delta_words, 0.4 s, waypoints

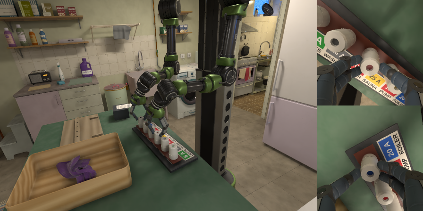R -139 435 889, 2 100 0, 99 -2 13, 28, tips 0 -24 144, 12 21 146, -12 21 146. L -37 436 712, 1 100 -1, -90 2 44, 28, tips 0 24 145, 12 -22 146, -12 -21 146. Base. Camera 529, -3 38 93, 100 7 0

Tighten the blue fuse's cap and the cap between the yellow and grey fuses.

R left 1 up 1 away 1 cw 54 tipleft 1 close 15t500509497i500494498m500493498 L away 1 tipaway 1 cw 54 close 15t500491497i500507498m500506498 B500500500
